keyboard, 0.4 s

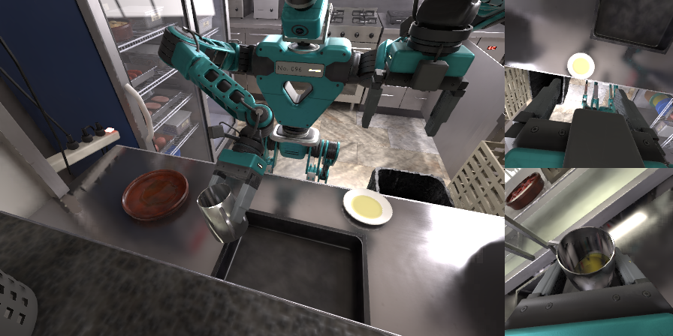R -73 384 302, -39 52 -76, -77 27 58, 75. L 251 229 365, 0 100 0, -96 0 29, 94. Camera 1397, -2 67 74, 100 3 0

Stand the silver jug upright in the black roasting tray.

R> d50 r1 s37 i3 q14 j9 x19
